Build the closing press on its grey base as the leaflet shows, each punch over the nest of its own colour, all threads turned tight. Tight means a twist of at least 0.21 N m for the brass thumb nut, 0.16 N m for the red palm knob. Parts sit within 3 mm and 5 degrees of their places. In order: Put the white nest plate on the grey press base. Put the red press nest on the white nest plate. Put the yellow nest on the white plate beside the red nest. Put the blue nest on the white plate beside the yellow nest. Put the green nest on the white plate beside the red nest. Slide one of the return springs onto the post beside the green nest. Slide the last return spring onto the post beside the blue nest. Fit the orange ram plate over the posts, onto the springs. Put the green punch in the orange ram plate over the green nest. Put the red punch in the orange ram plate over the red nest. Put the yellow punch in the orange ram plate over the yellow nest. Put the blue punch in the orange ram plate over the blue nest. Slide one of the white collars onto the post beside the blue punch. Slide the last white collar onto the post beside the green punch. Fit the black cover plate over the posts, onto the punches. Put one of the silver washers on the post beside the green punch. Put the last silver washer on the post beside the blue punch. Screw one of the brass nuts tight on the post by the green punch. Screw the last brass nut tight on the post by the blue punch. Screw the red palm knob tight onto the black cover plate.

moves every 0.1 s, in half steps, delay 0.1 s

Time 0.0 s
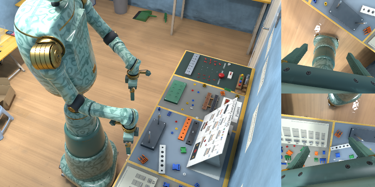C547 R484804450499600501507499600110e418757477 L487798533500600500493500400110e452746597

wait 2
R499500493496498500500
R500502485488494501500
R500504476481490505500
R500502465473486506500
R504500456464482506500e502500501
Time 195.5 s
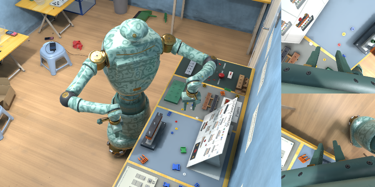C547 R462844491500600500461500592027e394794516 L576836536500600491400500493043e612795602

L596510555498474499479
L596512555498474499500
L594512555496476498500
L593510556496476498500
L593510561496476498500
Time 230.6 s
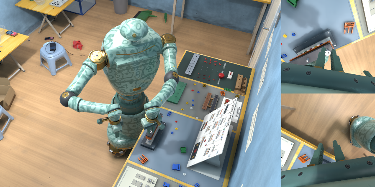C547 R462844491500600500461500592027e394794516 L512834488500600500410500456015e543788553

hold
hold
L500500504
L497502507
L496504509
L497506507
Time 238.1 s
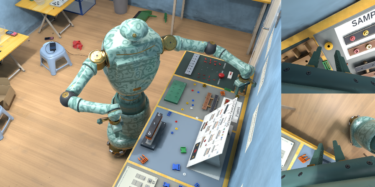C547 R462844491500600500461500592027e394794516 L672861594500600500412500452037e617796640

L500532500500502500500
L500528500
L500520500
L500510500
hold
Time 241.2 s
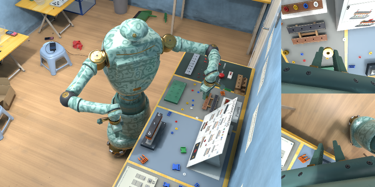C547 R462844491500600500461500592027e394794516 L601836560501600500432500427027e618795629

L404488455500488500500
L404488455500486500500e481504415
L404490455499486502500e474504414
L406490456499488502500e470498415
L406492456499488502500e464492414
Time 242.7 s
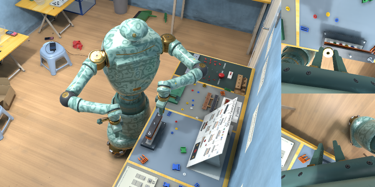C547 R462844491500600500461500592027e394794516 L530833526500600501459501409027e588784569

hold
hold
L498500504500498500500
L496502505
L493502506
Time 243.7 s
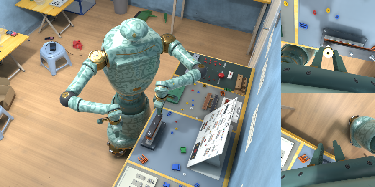C547 R462844491500600500461500592027e394794516 L527834527500600500460500408027e587785568

L499508502
L499508502
L499510502
L500510500
L500510500
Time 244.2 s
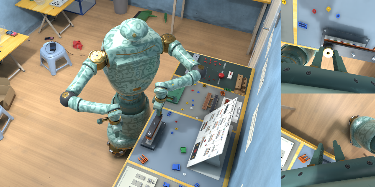C547 R462844491500600500461500592027e394794516 L526837527500600500460500408027e586787568

L499510502
L499506502
hold
hold
L501502503500548500500e497522501
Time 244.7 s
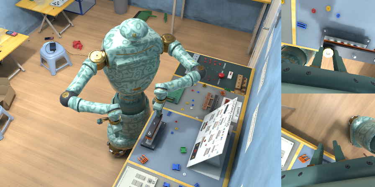C547 R462844491500600500461500592027e394794516 L526839527500600500460500408027e586788568

L501502503500594500500
L501504503500610500500
L499504502500610500500e490538502
L499504502500610500500e489544504
L499504502500612500500
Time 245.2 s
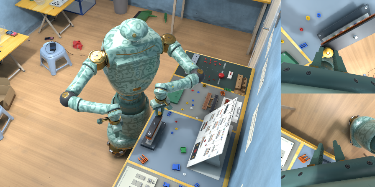C547 R462844491500600500461500592027e394794516 L526839527500600500404500470027e585795568

L499504502500612500500e487542505
L499504502500610500500
L499504502500612500500
L499504502502612501500
L499504502502612501500e495512502
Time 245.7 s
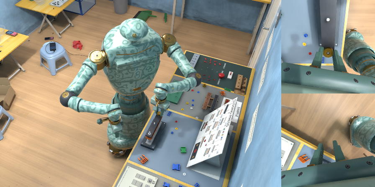C547 R462844491500600500461500592027e394794516 L527839527500600500426500568027e582804569

L499504502500612500500e502502501
L499504502500610500500e502498501
L499504502502612501500e502502501
L499504502500612500500e499508502
L499504502500610500500e499504502
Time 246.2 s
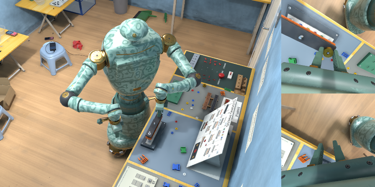C547 R462844491500600500461500592027e394794516 L527839527500600500522500598027e582805569

L499504502502612501500e499502502
L499504502500612500500e499504502
L501504503500612500500e499504502
L501504503502612501500e500500500
L501504503500612500500e500504500
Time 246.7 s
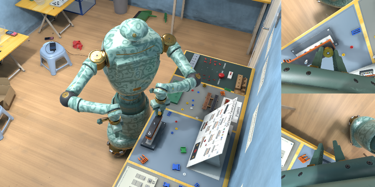C547 R462844491500600500461500592027e394794516 L526839527500600500592500540027e582805570

L501504503500610500500e497506501
L501504503501612498500e497504501
L501504503500612500500e497504501
L501504503500612500500e500500500
L501504503500612500500
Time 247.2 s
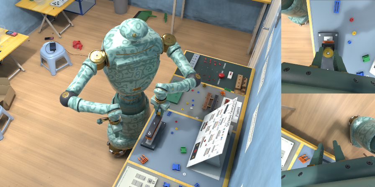C547 R462844491500600500461500592027e394794516 L526839527500600499573500432027e581806570

L501504503501610498500
L501504503501610498500
L501504503502612501500
L501504503502606501500
L501504503500564500500
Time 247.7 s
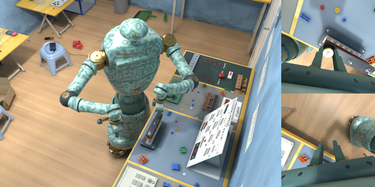C547 R462844491500600500461500592027e394794516 L526839527500600500479500402027e579811570

L501504503500524500510
L501504503502504501508
hold
L500498500500500500500
L500498500498494499500
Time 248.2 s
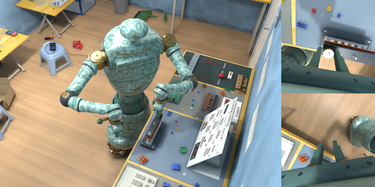C547 R462844491500600500461500592027e394794516 L527840527500600500461500408035e578813571

L499500502498454499500
L499500502500412500500e512478497
L500498500500394500500
L500498500500390500500
L500498500500392500500e517468496
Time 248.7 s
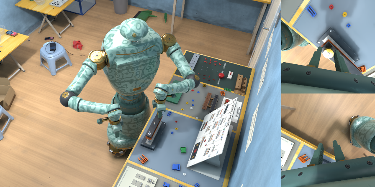C547 R462844491500600500461500592027e394794516 L527840527500600500525500403035e580809570

L500498500500390500500
L499498502500390500500
L499498502500390500500e514468498
L500498500498390499500
L502500501500390500500
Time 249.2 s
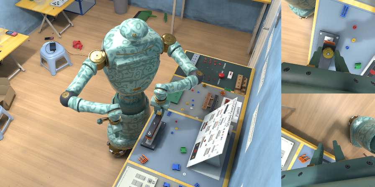C547 R462844491500600500461500592027e394794516 L526840527500600500596500473035e584799569

L501498503500390500500
L499498502500392500500e505470498
L497498501500392500500
L500500500500390500500
L500498500498390499500
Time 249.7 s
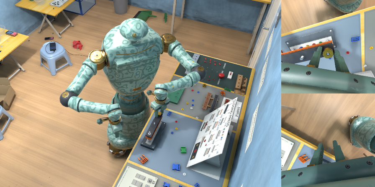C547 R462844491500600500461500592027e394794516 L526840527500600500572500570035e586790568

L499498502500390500500
L499498502500390500500
L500498500500392500500
L500498500500392500500e500472500
L499498502500390500500
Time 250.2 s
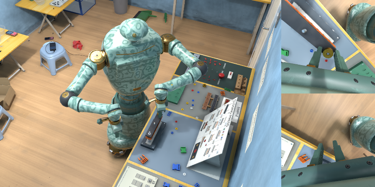C547 R462844491500600500461500592027e394794516 L527840527500600500476500597035e587779568

L499498502500390500500
L499498502500392500500
L500498500500388500500
L500498500500388500500
L499498502500390500500
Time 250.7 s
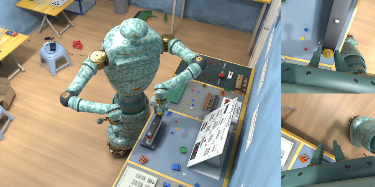C547 R462844491500600500461500592027e394794516 L526840527500600500404500527035e585770567

L499498502499392502500
L499498502499392502500
L500498500500390500500
L500498500500388500500
L499498502500398500500
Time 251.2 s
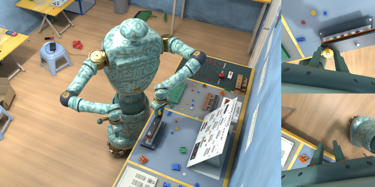C547 R462844491500600500461500592027e394794516 L527840527500600500421500438035e581759567

L501500503500436500500
hold
hold
L500498500
L499498502500500500465
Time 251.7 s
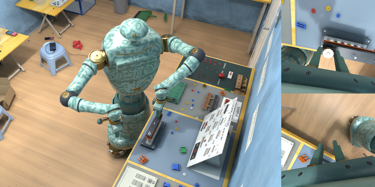C547 R462844491500600500461500592027e394794516 L527840527500600500460500408035e579754567

hold
hold
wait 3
L499500502500548500500
L499500502500594500500
L499500502500610500500
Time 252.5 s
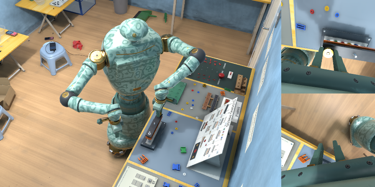C547 R462844491500600500461500592027e394794516 L527840527500600500456500410027e580756567

L499500502500610500500
L499500502500610500500
L499500502500610500500
L499500502500610500500
L499500502500610500500
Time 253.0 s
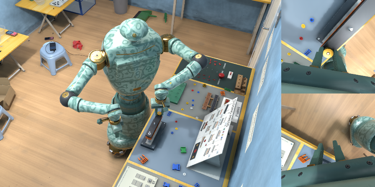C547 R462844491500600500461500592027e394794516 L527840527500600500400500502027e584766567

L499500502500610500500
L499500502500610500500e508544501
L499500502500610500500
L499500502500610500500
L499500502500610500500
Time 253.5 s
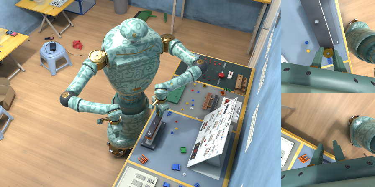C547 R462844491500600500461500592027e394794516 L527840527500600500443500582027e587777568

L499500502500610500500
L499500502500610500500
L499502502500610500500
L499502502500610500500
L499502502500610500500e495542502
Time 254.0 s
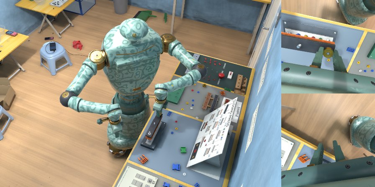C547 R462844491500600500461500592027e394794516 L527840527500600500542500591027e587786568

L499502502500610500500
L499502502500610500500
L499502502500610500500
L499502502500610500500e490540502
L501502503500612500500
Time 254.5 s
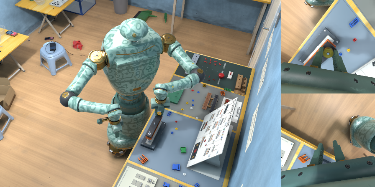C547 R462844491500600500461500592027e394794516 L526840527500600500600500499027e585796569

L501502503500612500500
L501502503500610500500e485538504
L501502503500608500500
L501502503500610500500
L501502503500610500500e481538505
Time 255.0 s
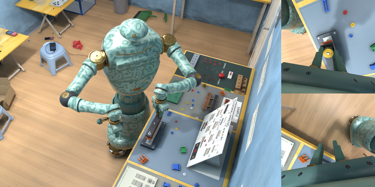C547 R462844491500600500461500592027e394794516 L526840527500600500549500413027e582806570

L501502503500612500500
L499502502500602500500
L499502502500562500500
L499502502500522500510
L501502503500504500508
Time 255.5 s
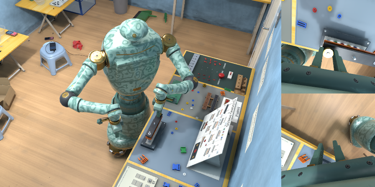C547 R462844491500600500461500592027e394794516 L526840527500600500462500407027e578813571

hold
hold
L497498501500492500500
L497498501500454500500
L500500500500412500500e512478497
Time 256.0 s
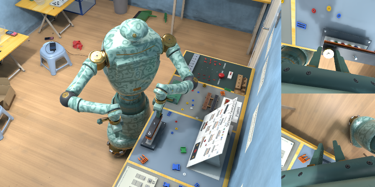C547 R462844491500600500461500592027e394794516 L527840527500600500462500407035e578813571

L502500501500392500500
L501498503500390500500e517468496
L499496502500392500500
L500498500500390500500
L500498500498390499500e514468498
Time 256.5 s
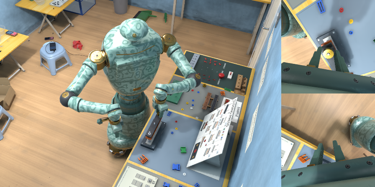C547 R462844491500600500461500592027e394794516 L526840527500600500553500415035e582805570

L499498502498390499500
L499498502500390500500
L500498500500390500500
L500498500500390500500
L499498502500390500500e507472499
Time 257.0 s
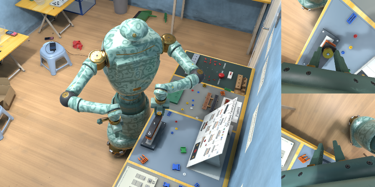C547 R462844491500600500461500592027e394794516 L526840527500600500600500504035e585795569

L499498502500390500500
L500500500500390500500
L500498500498392499500
L499498502500392500500
L499498502500392500500
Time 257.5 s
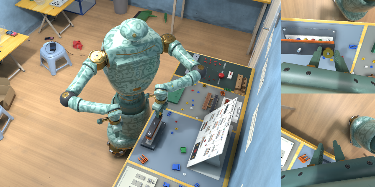C547 R462844491500600500461500592027e394794516 L526841527500600500546500589035e587785568

L500498500500390500500
L500498500500390500500e498472499
L499498502500390500500
L499500502500392500500
L500498500500390500500
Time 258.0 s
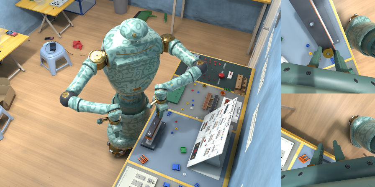C547 R462844491500600500461500592027e394794516 L526840527500600500447500585035e586776567

L500498500500390500500
L499498502500390500500
L499498502500390500500
L499498502500392500500
L500498500500392500500
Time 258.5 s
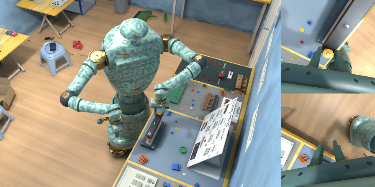C547 R462844491500600500461500592027e394794516 L526841527500600500400500496035e584766567

L500498500500390500500
L500498500498390499500
L499498502498398499500
L499498502499436502500
hold
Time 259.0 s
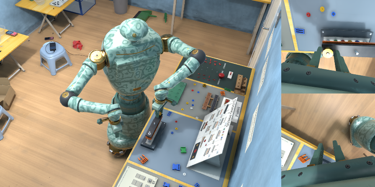C547 R462844491500600500461500592027e394794516 L527841527501600500452500413035e579755567

L502500501500498500500
hold
L499500502500500500465
hold
hold
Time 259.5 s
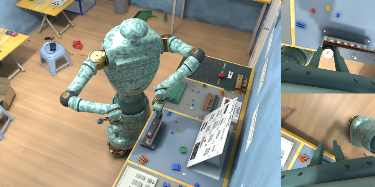C547 R462844491500600500461500592027e394794516 L526841527500600500460500408029e579755567

hold
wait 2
L500498500500548500500
L500498500500594500500
L500500500500608500500
L500500500500610500500
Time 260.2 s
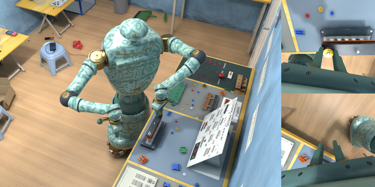C547 R462844491500600500461500592027e394794516 L527841527500600500431500427027e581758567

L500500500500612500500
L500500500500610500500
L500500500500610500500
L500500500500610500500
L500500500500610500500
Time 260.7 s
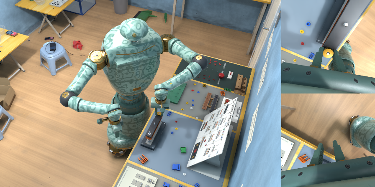C547 R462844491500600500461500592027e394794516 L527841527500600500403500523027e585768567

L500500500500610500500
L500500500500608500500
L499500502500610500500e505544502
L499500502500610500500
L499500502500610500500
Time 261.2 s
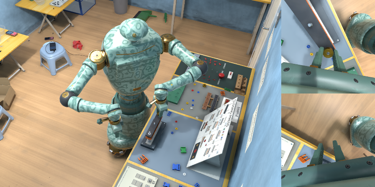C547 R462844491500600500461500592027e394794516 L527841527500600500471500596027e587779568

L499500502502610501500
L499500502502610501500
L499500502502610501500
L499500502500610500500
L499500502500610500500
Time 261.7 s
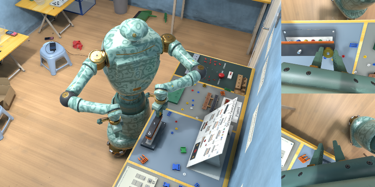C547 R462844491500600500461500592027e394794516 L527841527500600500568500573026e586788568

L499500502500608500500e494542504
L499500502502610501500
L501500503502612501500
L501502503500610500500
L501502503500610500500
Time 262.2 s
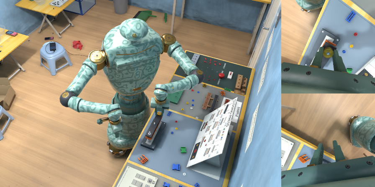C547 R462844491500600500461500592027e394794516 L526841527500600500597500477026e584798569

L501502503500608500500e487540505
L501502503500610500500
L501502503500612500500
L501502503502610501500
L501502503502608501500e480538506
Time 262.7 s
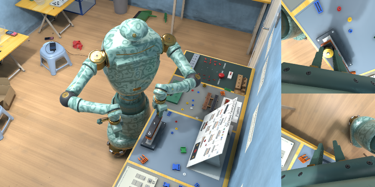C547 R462844491500600500461500592027e394794516 L526841527500600500529500404026e581807570

L501502503502602501500
L499502502500564500500
L498502504500524500510
L498502504500504500510
L499500502500492500500
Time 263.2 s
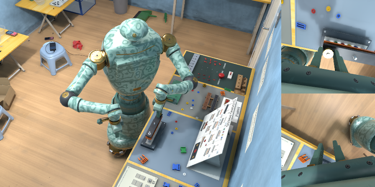C547 R462844491500600500461500592027e394794516 L527841527500600500460500408036e578813571

L499498502500452500500
L500498500500410500500e515478496
L500498500500392500500
L500498500500392500500
L500498500498390499500
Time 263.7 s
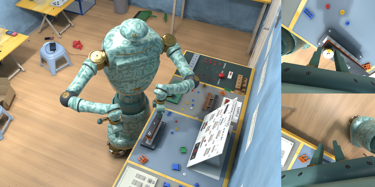C547 R462844491500600500461500592027e394794516 L527841527500600500514500401035e580809570

L499498502498390499500e514470498
L499498502500390500500
L500498500500390500500
L500498500500392500500
L501498503500392500500e509470500
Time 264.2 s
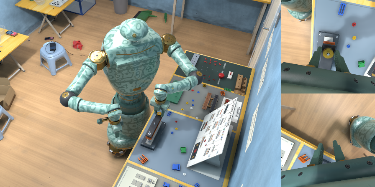C547 R462844491500600500461500592027e394794516 L526841527500600500589500454035e584799569

L501498503500392500500
L499500502498390499500
L500500500498390499500
L500498500500390500500
L499498502500392500500
